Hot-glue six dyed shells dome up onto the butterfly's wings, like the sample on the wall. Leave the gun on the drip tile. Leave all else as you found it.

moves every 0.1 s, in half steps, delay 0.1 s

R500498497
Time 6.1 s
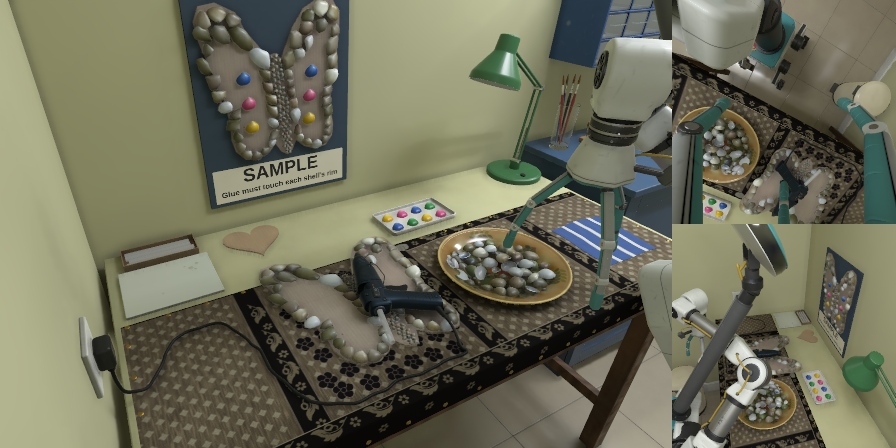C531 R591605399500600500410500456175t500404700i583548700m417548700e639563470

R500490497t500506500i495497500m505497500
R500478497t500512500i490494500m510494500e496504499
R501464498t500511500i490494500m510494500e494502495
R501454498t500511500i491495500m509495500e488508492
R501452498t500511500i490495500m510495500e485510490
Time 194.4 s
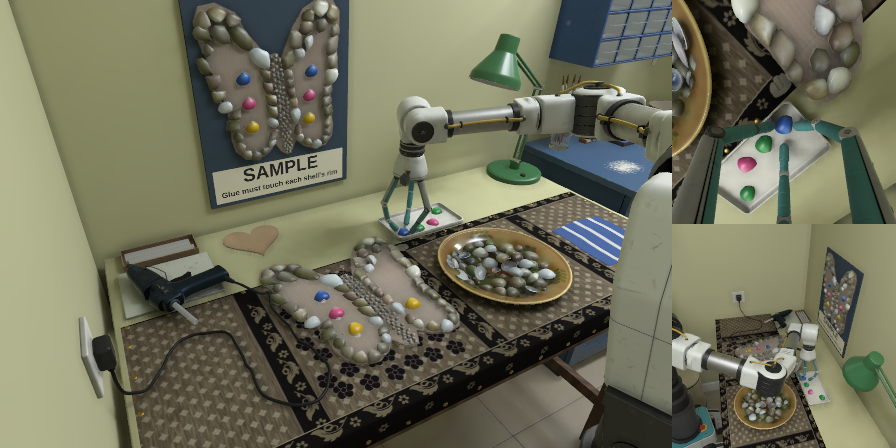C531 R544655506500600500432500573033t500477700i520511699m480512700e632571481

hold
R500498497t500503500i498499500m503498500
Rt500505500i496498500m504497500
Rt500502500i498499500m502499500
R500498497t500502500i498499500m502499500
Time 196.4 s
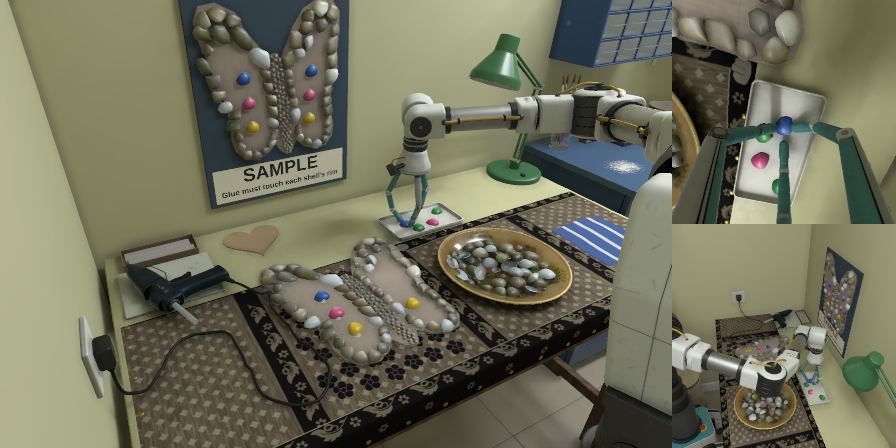C531 R548656516501600500485500599023t500482699i517509699m485509699e633572481

R520498517500546500500
R521498515500546500500
R522498514500546500500
R522498514501548498500e511498499
R524498515501548498500i498499500e511496499
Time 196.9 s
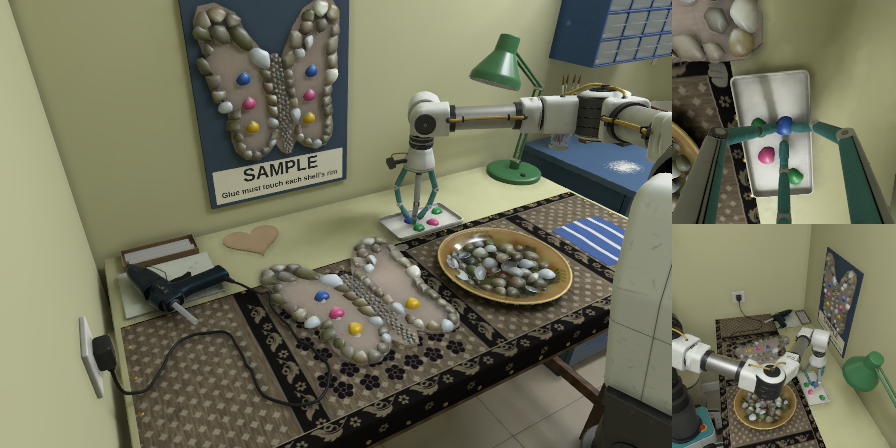C531 R552656519500600500517500598023t500482699i517509699m485509699e635572481

R524498515500548500500
R524498515500548500500
R525498514500548500500
R525498514501548498500
R524498515501548498500
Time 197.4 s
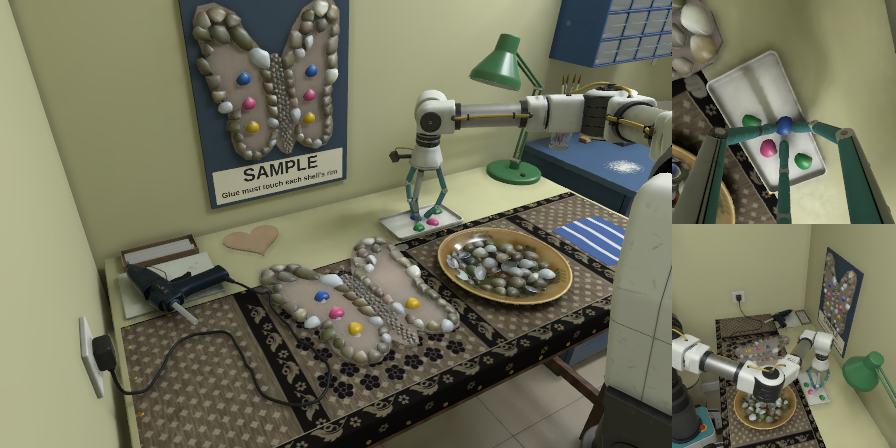C531 R557656523500600499549500587023t500482699i516510699m485509699e638572481

R524498515500548500500
R524498515500544500500
R518498510500532500500
R510498503
R507498492500500500500
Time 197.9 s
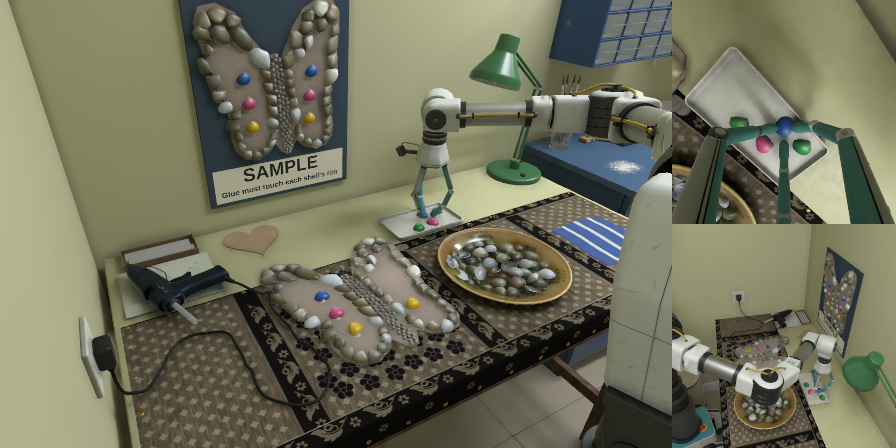C531 R562656526501600499573500569023t500482699i516510699m485509699e641572480

R508498481500486500500
R512498474502478501500
R515498471502478501500i499499500
R513498472501490498500t500501500i500499500
R509498474498500499500t500499500i501500500e513494498
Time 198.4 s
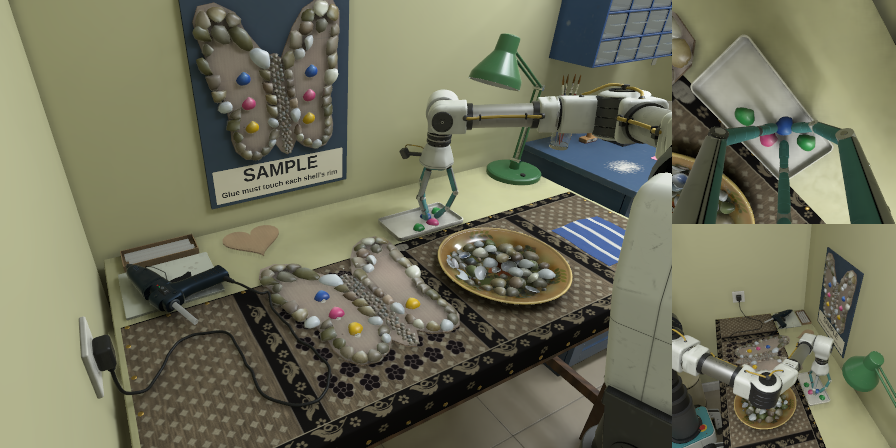C531 R564656523500600500566500576023t500482699i516510700m485509699e644572480

R507498477t500498500i501501500m499501500
R505496478496500499500t500499500i499500500m499500500
R507494480494496498500t500499500i500500499m499501500
R506494481491492495500t500496500i503501500m496502500
R506492484487490494500t500493500i507503500m493504500
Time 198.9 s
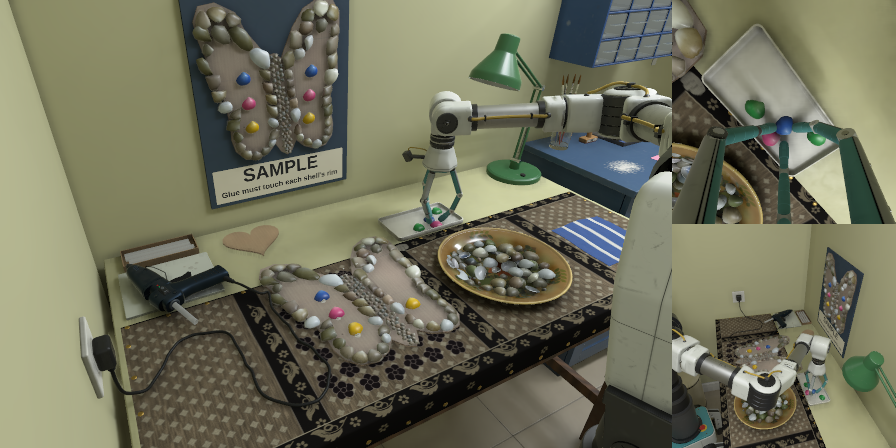C531 R565656518501600497565501576026t500480699i517511699m484509699e647571479

R505492485481488492500t500493500
R505492488479488490500t500496500m496502500
R503492490478490489500m498501501
R503492490479492490500
R502492491481494492500
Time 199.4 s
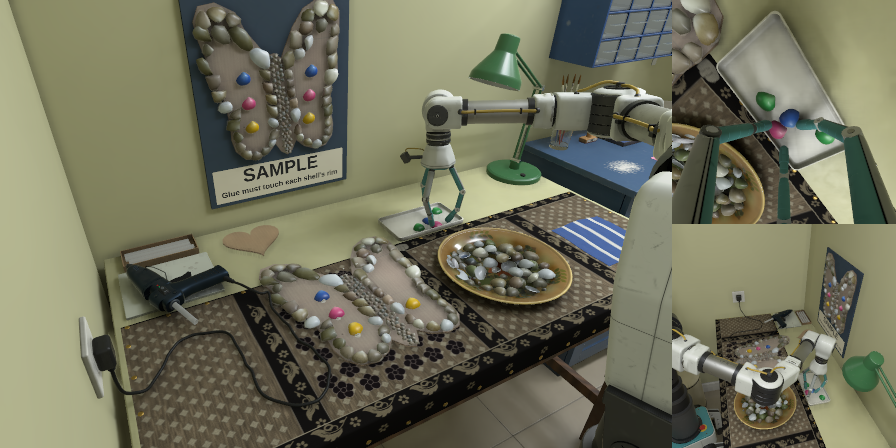C531 R567655515509598483559508580042t500472699i524514700m476514700e640571480

R504494493488494495500
R504496493494494498500
hold
hold
hold
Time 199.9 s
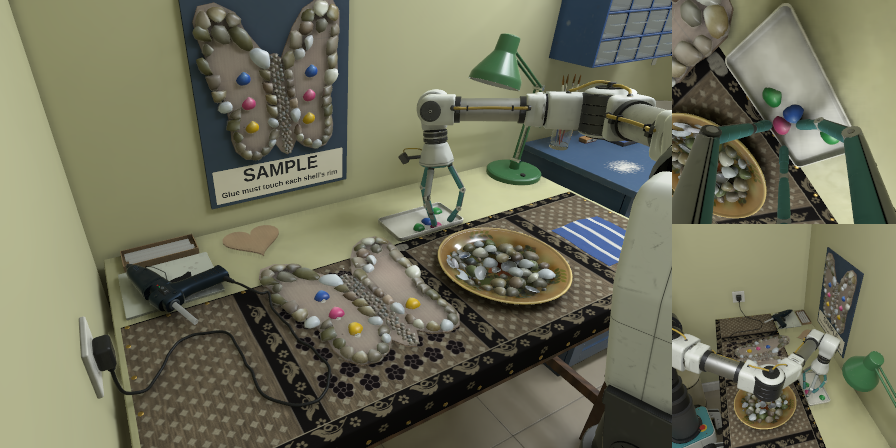C531 R568654514511597479557511582042t500472699i524514700m476514700e637571481

hold
R501488496
R501478496
R500470497
R500472497
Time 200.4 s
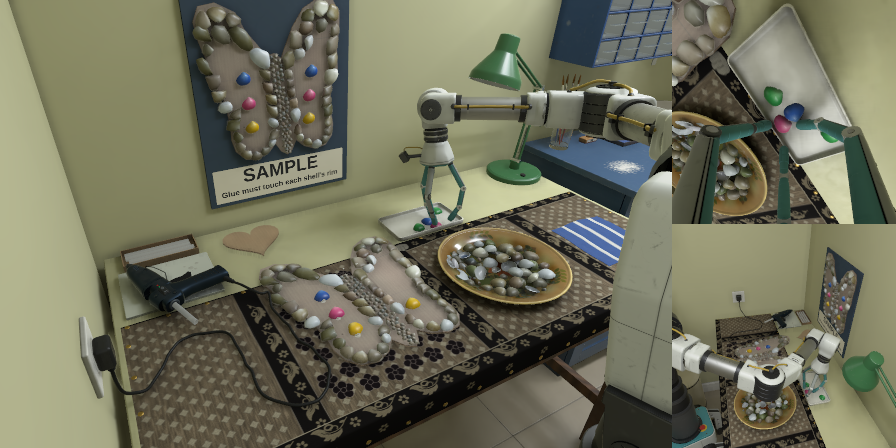C531 R568653514511597479557511582042t500472699i524514700m476514700e638571481

R500480497
R500488497
hold
hold
hold
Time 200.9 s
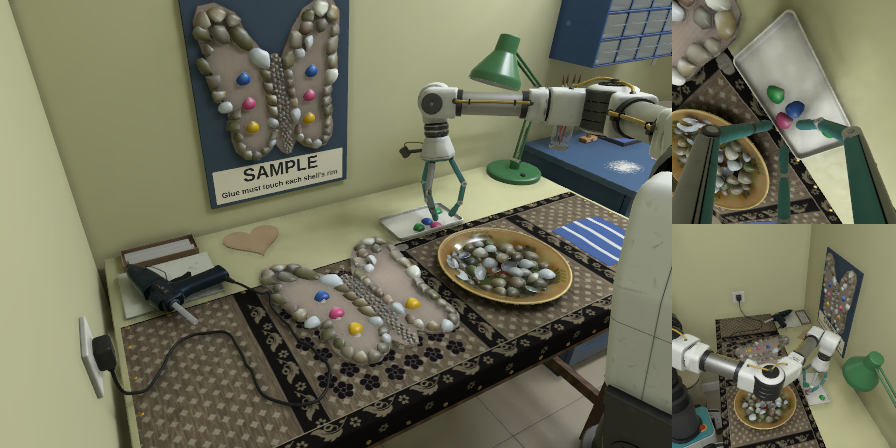C531 R568650514511597479557511582042t500472699i524514700m476514700e638570481

R496496499504504501500t500502501i498499500m502499500
R490494502509506505500t500503500i495497499m505497499
R484492507516510509500t500509497i487492496m513492496
R479492509522514511500t500501500i501500500m499500500
R478492510526516512500m495503501
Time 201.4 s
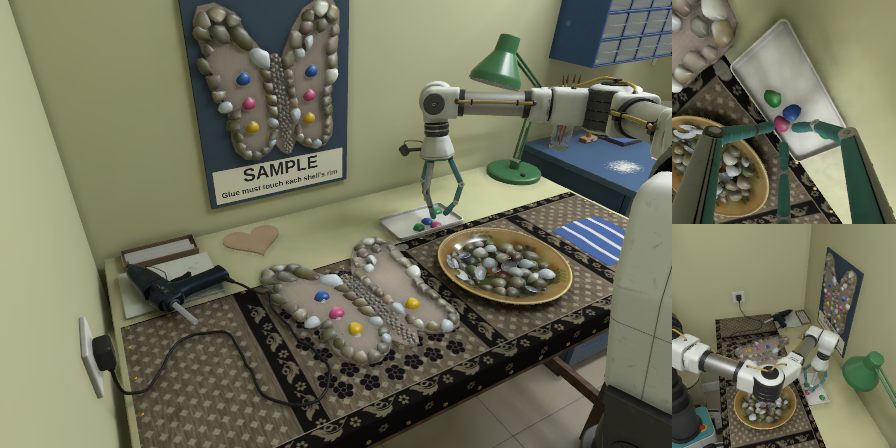C531 R566649515508598483559509580024t500479698i515509697m485508697e639570481

R477492509526516512500t500496502i506504502
R479492509521512510500
R485494505516510506500
R490496502510506503500
Re502496501
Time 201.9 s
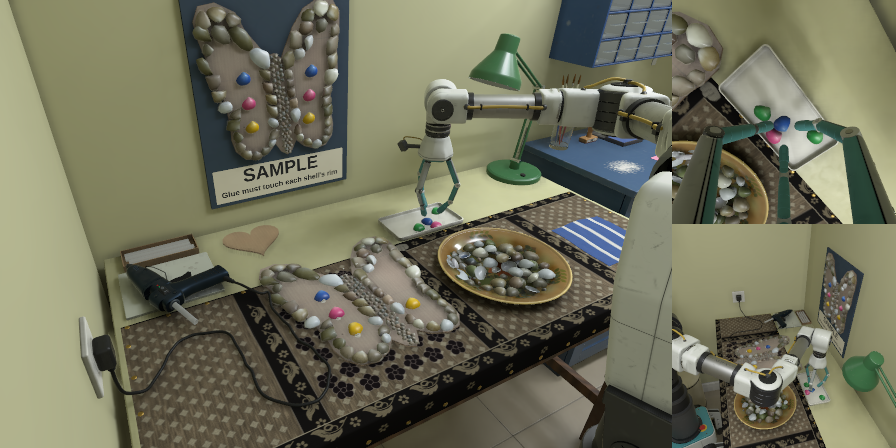C531 R561649518501600499567500575038t500475700i522513699m478512699e644570480

hold
hold
hold
hold
R500510500502510501500
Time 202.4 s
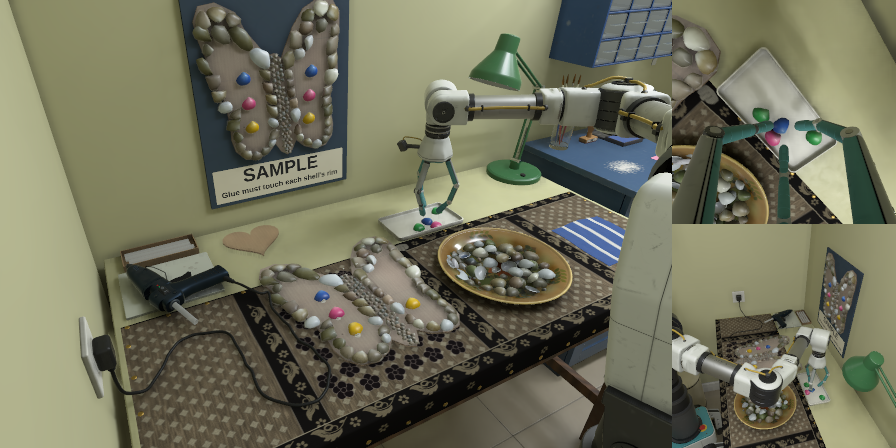C531 R561649519500600500567500574038t500475700i522513699m478512699e644569480

R500524500502518501500
R502532501502518501500
R500530500
R500522500
R500516497
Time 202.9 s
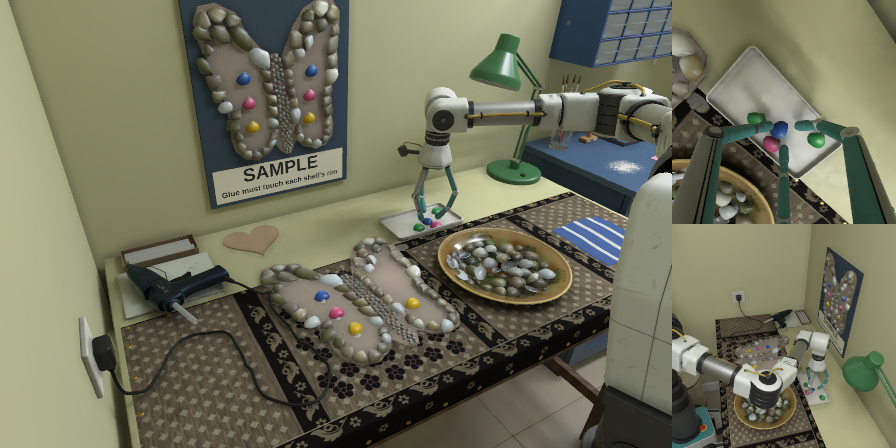C531 R561654519500600500573500568038t500475700i522513699m478512699e645571480

hold
hold
hold
Rt500504499i498499500m502499500
R500498497t500506499i496498500m504498500
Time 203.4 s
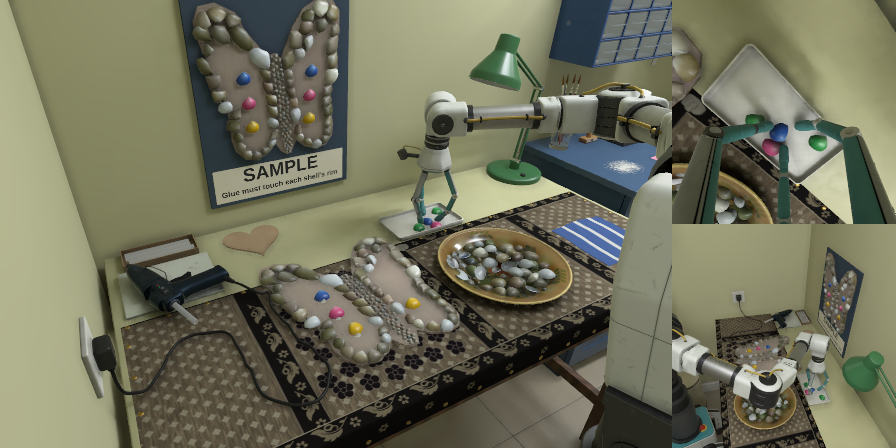C531 R561656519500600500573500568037t500475700i522513699m478512699e644572480

Rt500505500i496498500
Rt500503500i496498500m503498500
Rt500501500i499499500m501499500
Ri499499500m501499500
Rt500501500
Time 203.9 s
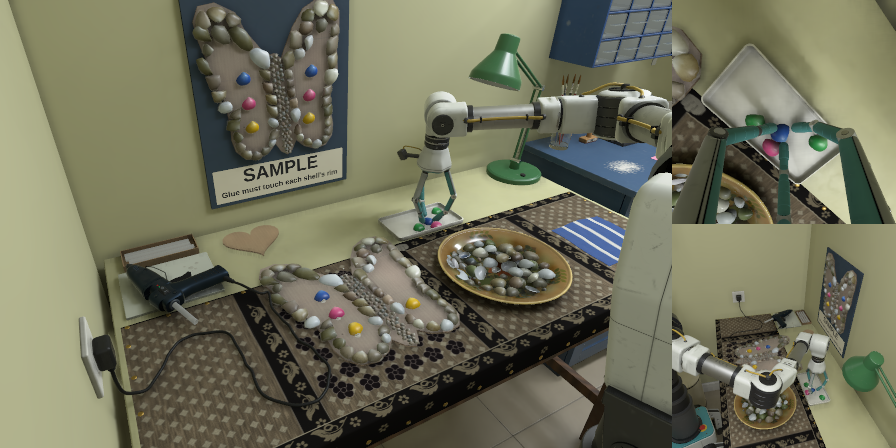C531 R561656519500600500573500568026t500481699i517510699m482510699e644572480

hold
Ri499499500
Rm501499500
R500498497500498500500
R500498500500490500500t500501500i499500500
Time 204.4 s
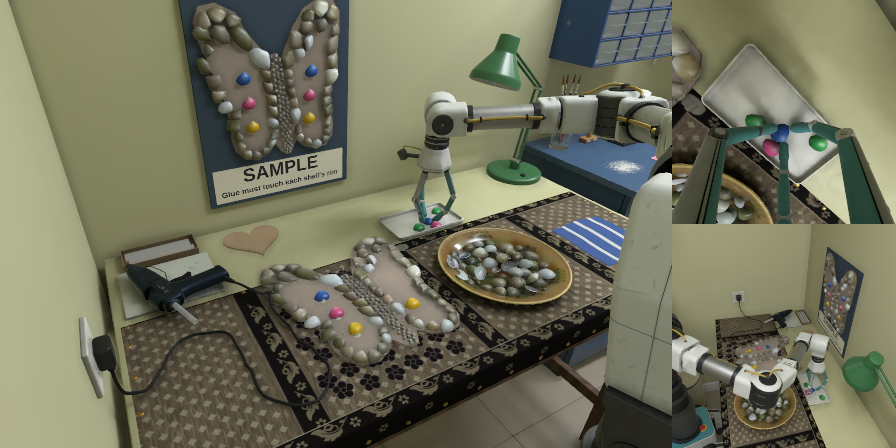C531 R561656519500600500573500568024t500482699i516509699m483510699e644572480

R499498502500478500500
R499496504500464500500m502500500
R499496504500456500500
R500496506500452500500m501499500
R499498504500450500500t500501500i499499500
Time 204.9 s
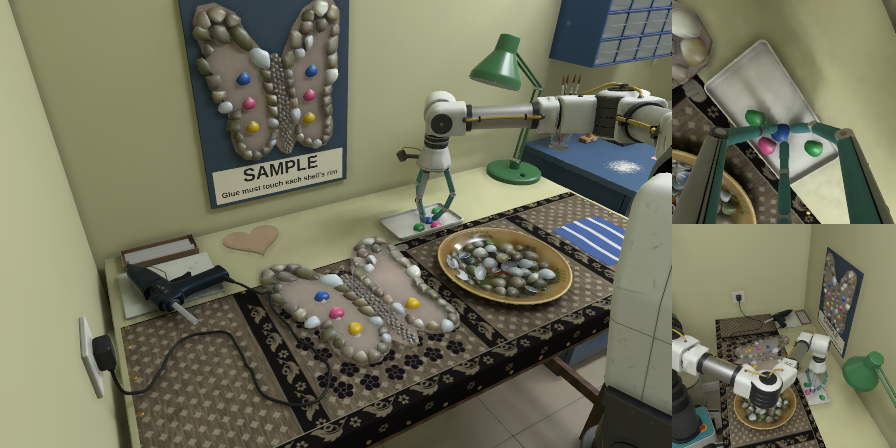C531 R561656520500600500558500581023t500482699i515509699m484510699e644572480

R500498506500448500500e493494502
R499498507500448500500m501499500
R499498507500448500500
R499498507500448500500
R499496504500448500500i501500500
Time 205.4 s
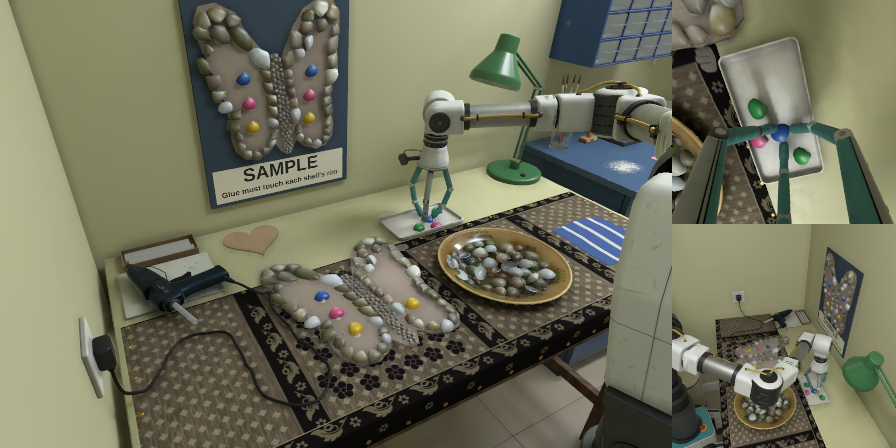C531 R561656522500600499526501597023t500482699i514508699m483510700e643571480

R500496506502448501500
R500498506502450501500
R499498507502450501500
R499498507500450500500
R498498506500448500500
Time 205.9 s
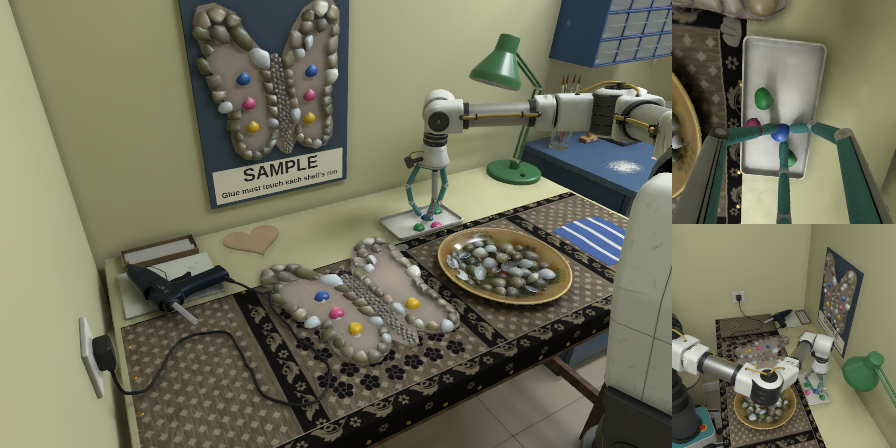C531 R561656524499600500487500599023t500482699i515508699m483510700e642571480

R499498504501448498500e490494502
R500498506501448498500
R500498506500448500500
R500498506500452500500
R499498504500464500500
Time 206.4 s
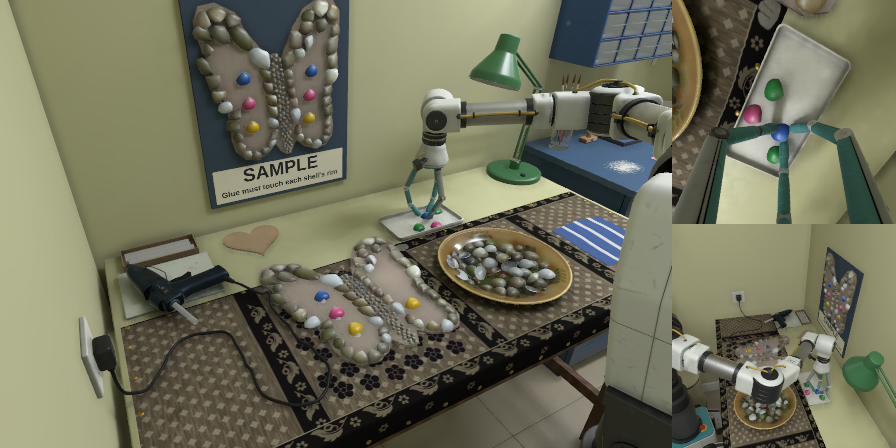C531 R561656525500600500456500590023t500482699i515508699m484509700e641570480

Rm500499500
R498496499m500499500
R500494497t500499500m500501500
R500488497t500498500i501501500m499501500
R500480497t500498500i502501500m498501500
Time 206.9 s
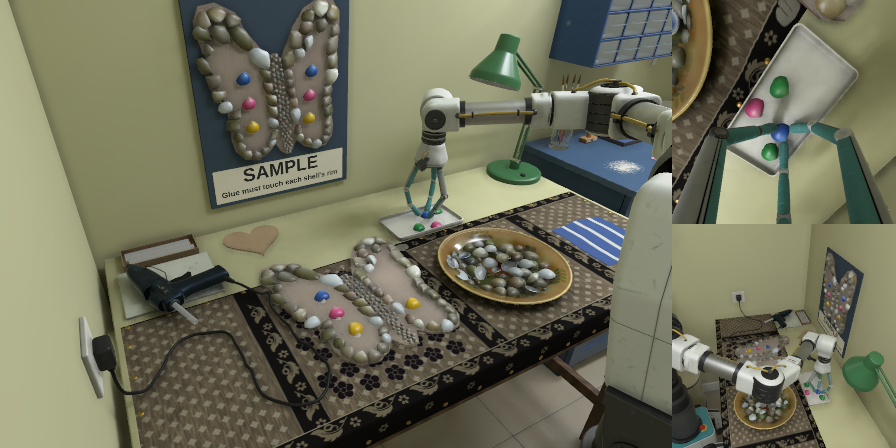C531 R561656526500600499445500584024t500481700i515508699m483510700e640570481

R500468497t500497500i504502500m497501500
R500460497i503502500m498501500
R500468497t500498500i502502500
R500480497
hold
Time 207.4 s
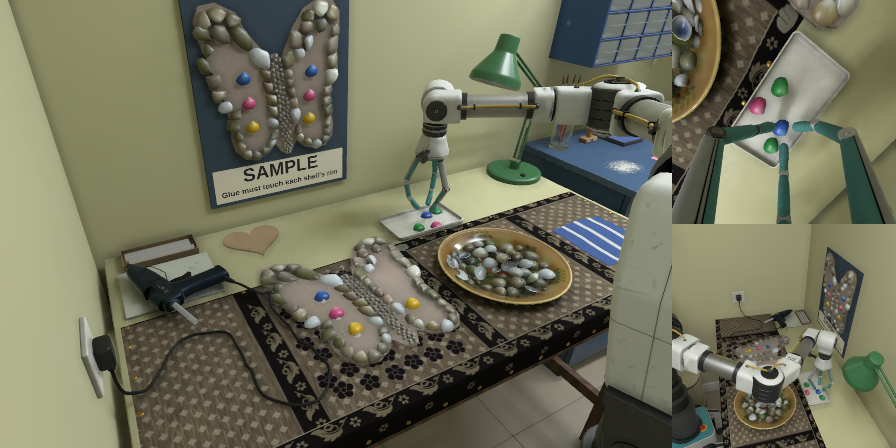C531 R560650526500600500445500584032t500478700i519511699m480511700e641568481

hold
hold
hold
hold
R502496494500506500500t500499500i501501500m499501500
